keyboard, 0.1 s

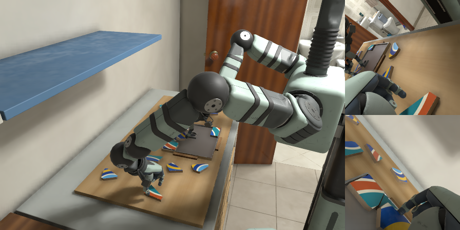R 41 588 961, -22 98 2, -94 -22 27, 19, tips 13 18 104, 14 60 105, 6 38 52, -8 36 46. L -60 593 642, 0 100 0, -65 0 -76, 27, tips 13 -12 104, 13 -67 105, 5 -36 62, -8 -34 56. Base. Camera 639, 0 46 89, 100 0 0

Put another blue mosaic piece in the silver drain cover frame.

R> a1 x15 L> a1 f5
